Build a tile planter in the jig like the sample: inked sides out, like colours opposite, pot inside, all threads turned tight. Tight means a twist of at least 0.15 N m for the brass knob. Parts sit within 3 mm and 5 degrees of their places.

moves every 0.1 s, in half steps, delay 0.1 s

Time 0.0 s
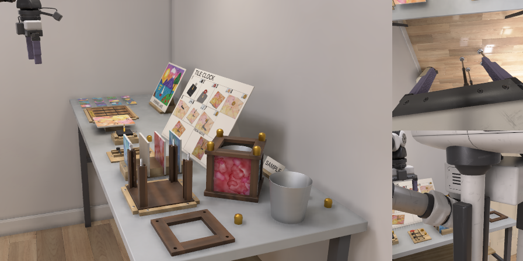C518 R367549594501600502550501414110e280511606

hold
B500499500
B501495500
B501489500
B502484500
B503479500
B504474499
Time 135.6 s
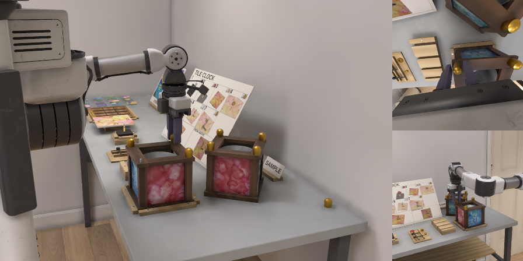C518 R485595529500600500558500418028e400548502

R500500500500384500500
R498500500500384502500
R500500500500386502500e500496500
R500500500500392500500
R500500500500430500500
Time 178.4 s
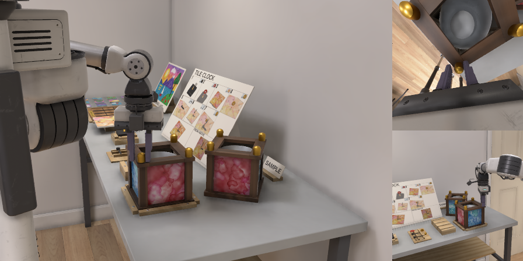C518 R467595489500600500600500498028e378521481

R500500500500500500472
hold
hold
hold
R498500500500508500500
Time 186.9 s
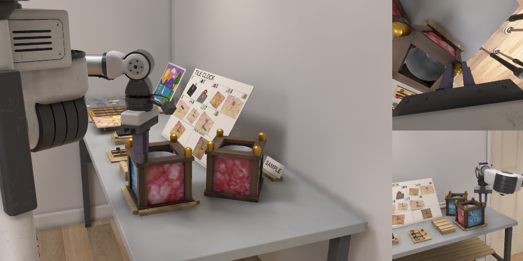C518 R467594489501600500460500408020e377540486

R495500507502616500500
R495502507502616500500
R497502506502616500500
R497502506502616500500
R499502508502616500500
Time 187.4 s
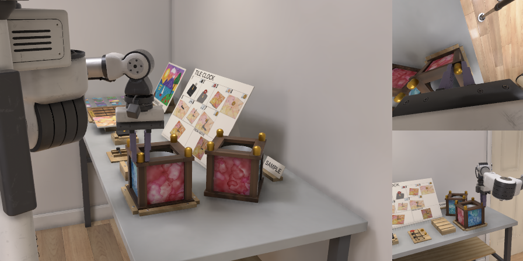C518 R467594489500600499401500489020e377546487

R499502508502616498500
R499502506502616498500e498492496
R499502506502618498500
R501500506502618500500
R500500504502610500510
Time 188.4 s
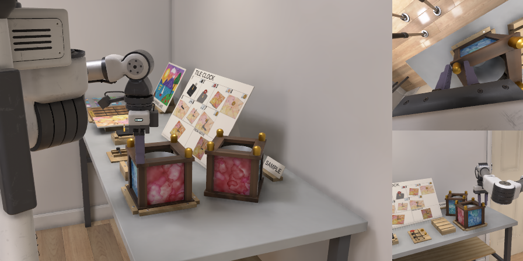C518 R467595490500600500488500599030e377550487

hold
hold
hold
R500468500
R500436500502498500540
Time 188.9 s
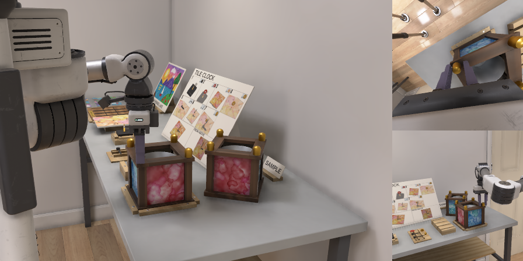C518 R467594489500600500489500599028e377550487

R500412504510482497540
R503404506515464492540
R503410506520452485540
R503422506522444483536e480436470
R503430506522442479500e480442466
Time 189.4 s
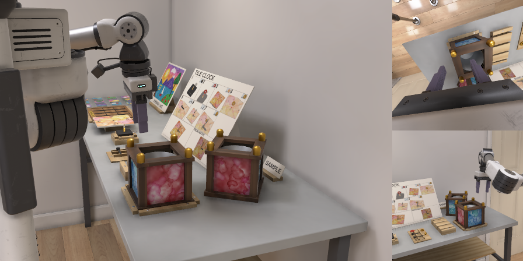C518 R467571490506599513462490592065e377537486

R503434508522446479500
R503444506516456480500
R500458504510468485500
R500478504505482491500
hold
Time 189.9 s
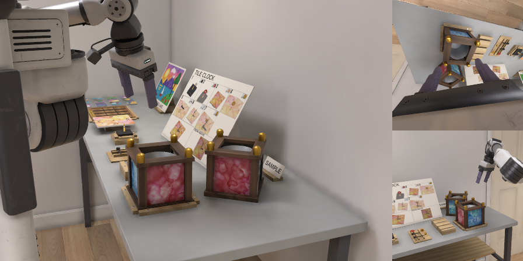C518 R468557492513594531428488568080e373525478

hold
hold
R500518498493480495460
R500538496483458492460
R497554494477438491460
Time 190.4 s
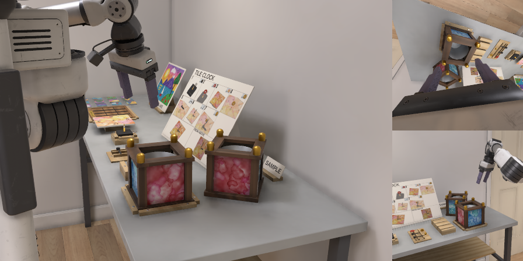C518 R468559492512595529420492560080e373525478

R497560492473428491500
R497564492471422493500e506486499
R497564494473420497461
R497564494476420501500
R499560492478424503500
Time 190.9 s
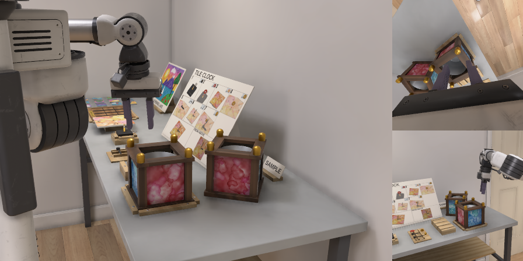C518 R467575490504599511400504497040e374522478

R499552494482440502500
R498544496488460503500
R498540498494480501500
R500540500
R500540500
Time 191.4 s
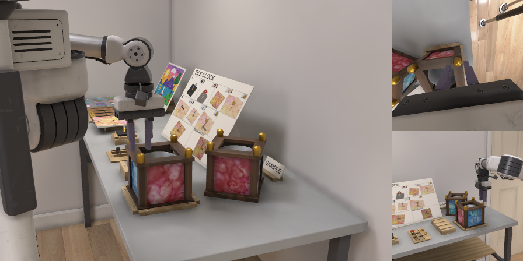C518 R467589489500600500409500459030e377522481

R500536500500500500470
R500522500
hold
hold
hold
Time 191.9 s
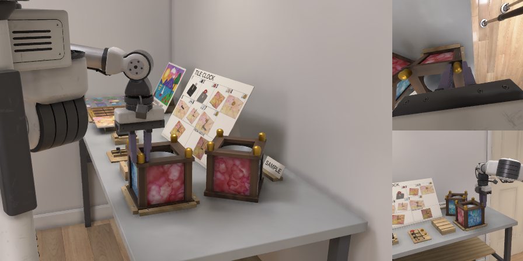C518 R467595489500600500409500458021e377525483

hold
R500498498500508500500
R500498500500548500500
R500498500500590500500
R500500500500612500500
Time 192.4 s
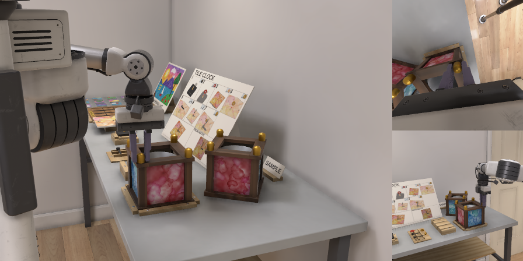C518 R467595489500600500402500479021e377526483

R500500498500616500500
R498500498500618498500
R498500500500618498500e496526502
R498500500500618500500
R498500500502610500500
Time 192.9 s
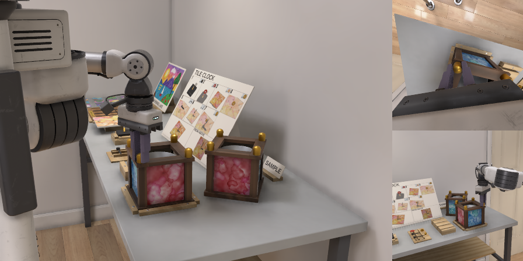C518 R467595489501600500432501574021e376534485

R500500500500572500500
hold
R500500502500506500500
hold
hold
R500500502500502500510
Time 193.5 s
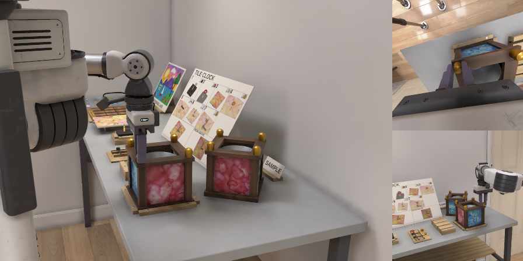C518 R467595489500600500468500595020e377538485

R500500502500502500508
hold
hold
hold
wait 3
R500470500502498500500
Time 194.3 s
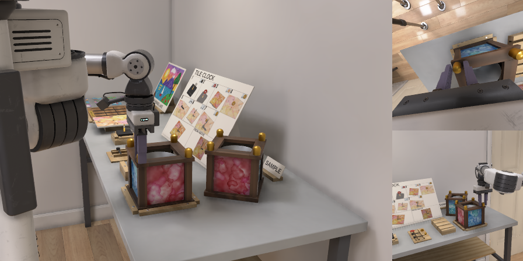C518 R467595489500600500469500595028e377538485

R500440502502496500540
R506422515509480495540
R514420531517462490540
R519432540521450487540
R519448544520446483540
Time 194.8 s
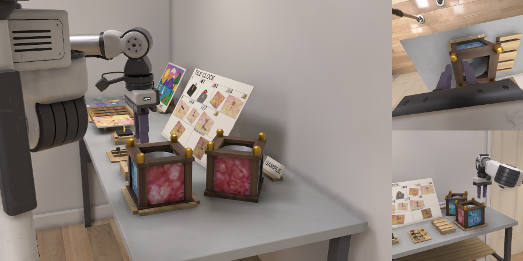C518 R468580492503600507455495589032e376530483

R520458546522444479533
R519462544519446478500
R516468536516456480500
R511476527512468484500
R506488515507484491500
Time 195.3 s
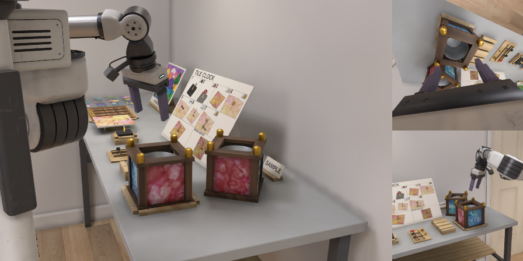C518 R473568503512595528419494558080e376522480

hold
hold
R500500500
hold
hold
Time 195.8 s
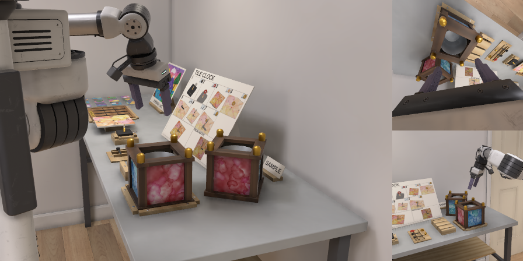C518 R474567505514594532415495552080e376521480

hold
hold
hold
hold
hold
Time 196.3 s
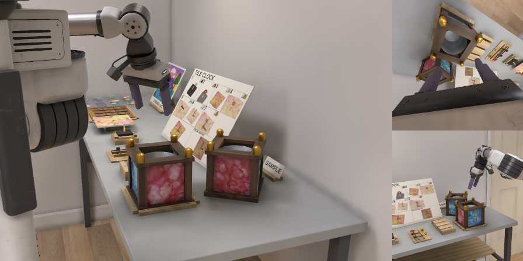C518 R474567505514594531415495552080e376521480

done
